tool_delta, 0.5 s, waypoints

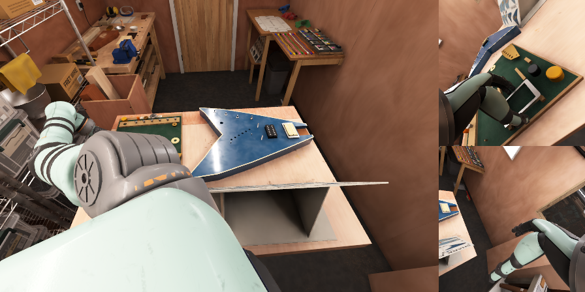R 285 29 125, 0 100 0, 87 0 50, 81, tips 13 -10 103, 18 89 104, 3 90 105. L -417 572 479, 0 100 0, -99 0 -13, 55, tips 13 -6 105, 20 -73 105, 6 -73 105. Base. Head 60 49. Camera 603, 0 75 66, 100 0 0

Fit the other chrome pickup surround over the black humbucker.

R500500500500500500500 L500500502499500500499t500498500i500501500m500502500 B500500500 E499499
